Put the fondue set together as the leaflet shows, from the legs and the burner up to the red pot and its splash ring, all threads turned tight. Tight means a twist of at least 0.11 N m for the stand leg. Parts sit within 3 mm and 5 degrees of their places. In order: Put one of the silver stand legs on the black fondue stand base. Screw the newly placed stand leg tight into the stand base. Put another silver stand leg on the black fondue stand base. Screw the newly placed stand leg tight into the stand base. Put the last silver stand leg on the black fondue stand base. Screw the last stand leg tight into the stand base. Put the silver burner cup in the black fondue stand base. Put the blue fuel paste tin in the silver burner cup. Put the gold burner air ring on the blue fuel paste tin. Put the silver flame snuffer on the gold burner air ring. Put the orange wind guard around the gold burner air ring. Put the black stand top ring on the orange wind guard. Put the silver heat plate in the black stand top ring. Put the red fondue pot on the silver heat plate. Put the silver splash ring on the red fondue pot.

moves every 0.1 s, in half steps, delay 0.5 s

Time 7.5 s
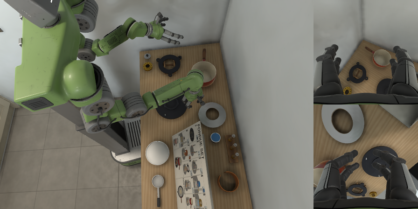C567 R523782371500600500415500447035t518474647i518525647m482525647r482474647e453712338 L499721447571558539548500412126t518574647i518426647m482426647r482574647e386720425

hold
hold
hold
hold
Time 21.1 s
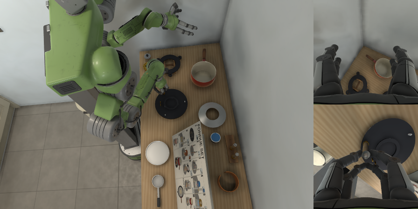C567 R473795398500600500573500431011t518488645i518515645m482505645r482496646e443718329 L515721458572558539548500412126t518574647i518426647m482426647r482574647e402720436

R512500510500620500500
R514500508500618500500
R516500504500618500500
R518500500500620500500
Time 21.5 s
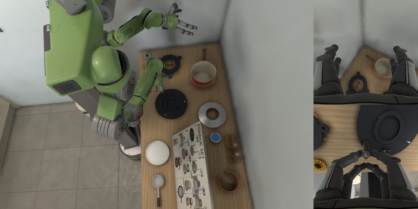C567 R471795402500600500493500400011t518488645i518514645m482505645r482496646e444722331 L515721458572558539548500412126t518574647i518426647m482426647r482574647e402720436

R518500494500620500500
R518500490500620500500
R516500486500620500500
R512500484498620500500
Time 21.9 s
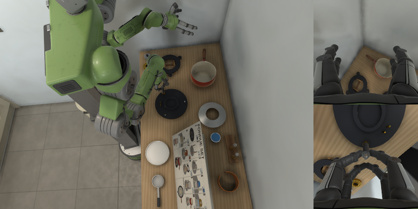C567 R474795405500600500418500442011t518488646i518514645m482505645r482496646e445726334 L515721458572558539548500412126t518574647i518426647m482426647r482574647e402720436

R510500480498618502500
R506500478500618502500
R502500476500620500500
R498500476500620500500
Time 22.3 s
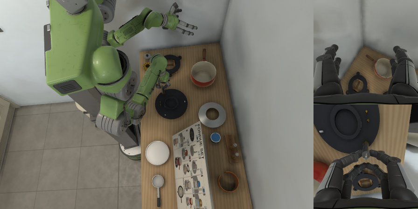C567 R478795406500600501404500527011t518488646i518514645m482505645r482496646e445730335 L515721458572558539548500412126t518574647i518426647m482426647r482574647e402720436

R494500476500618500500
R488500478498618500500
R486500482498612502500t500522488i500467481m500469479r500532478
R490500488500570502500t500508497i500487496m500488495r500512495
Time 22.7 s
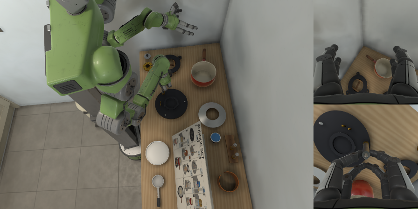C567 R481795403500600500460500592011t518488645i518515645m482505645r482496646e445732334 L515721458572558539548500412126t518574647i518426647m482426647r482574647e402720436

Rt500499500i500500501m500501500r500499500
R496500498500504500500t500499500i500501500
Rt500498499i500501499m500501499r500499499
Rt500498500i500501499m500501499r500499499
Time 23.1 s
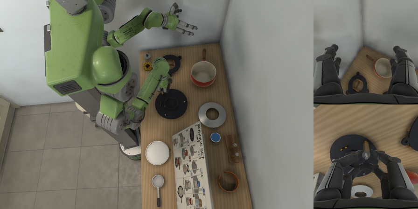C567 R480795399501600500546500589011t518488645i518515645m482505645r482496646e443735331 L515721458572558539548500412126t518574647i518426647m482426647r482574647e402720436

Rt500494500i500504499m500507500r500494500
Rt500494501i500506500m500511501r500487500
Rt500496501i500506501m500510501r500488501
Ri500502501m500507501
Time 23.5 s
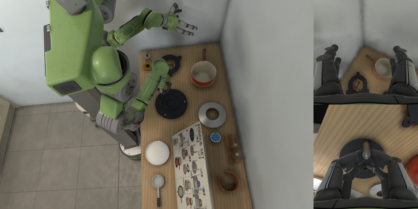C567 R479795397500600500572500570015t518486646i518518647m482508646r482494647e442736330 L515721458572558539548500412126t518574647i518426647m482426647r482574647e402720436

R500500500500492500500i500499500r500496500
R504500504500452500500i500496500r500498500
R508500512500408500500
R508500516500388500500
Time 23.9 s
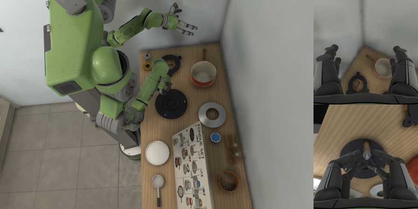C567 R479795397500600500572500570024t518481646i518521646m482513646r482489646e442736330 L515721458572558539548500412126t518574647i518426647m482426647r482574647e402720436

R504498518500384500500
R500498516500384500500
R496500516500384500500
R492500516500384500500
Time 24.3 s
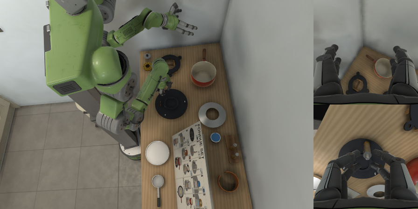C567 R479795398500600500560500580027t518480647i518523646m482520647r482480646e442735331 L515721458572558539548500412126t518574647i518426647m482426647r482574647e402720436

R488498514502384500500
R486498512502384500500
R484500508500384500500
R482500504500384500500
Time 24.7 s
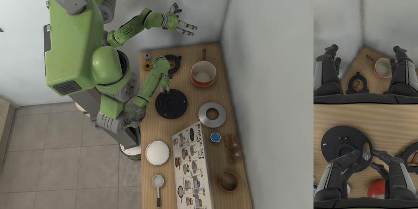C567 R480795402500600500469500595025t518480647i518521646m482520647r482480646e445734334 L515721458572558539548500412126t518574647i518426647m482426647r482574647e402720436

R482500500500384500500
R482498496500386500500e498506490 Le500498500
R482500492500384500500
R484500490500384500500
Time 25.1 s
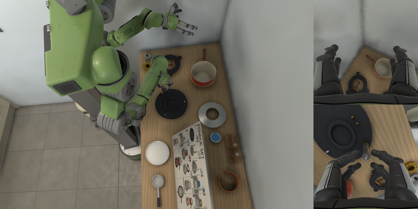C567 R478795405500600500412500548025t518480647i518521646m482520647r482480646e445732335 L515721458572558539548500412126t518574647i518426647m482426647r482574647e402720436

R488498488500384500500
R490500484500384500500
R494500482500384500500
R496500482500384500500
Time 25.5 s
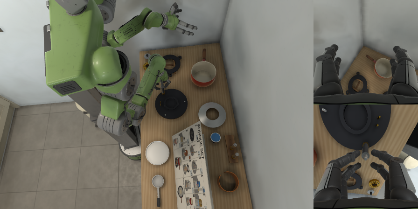C567 R475795405500600500407500464025t518480647i518521646m482520647r482480646e445732334 L515721458572558539548500412126t518574647i518426647m482426647r482574647e402720436

R500500482500384500500
R506500482500384500500
R510498484500384500500
R512498486500384500500
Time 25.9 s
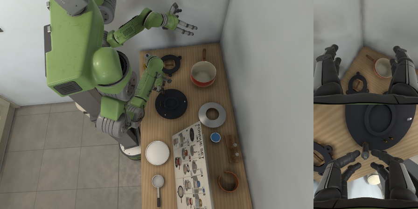C567 R472795403500600500467500406025t518480647i518521646m482520647r482480646e444730331 L515721458572558539548500412126t518574647i518426647m482426647r482574647e402720436

R514500488500384500500
R516500492500384500500
R516498496500392500500t501503500i500498500m500497500r500502500
R510500498500432500500t501505500i500495500m500495500r500505500
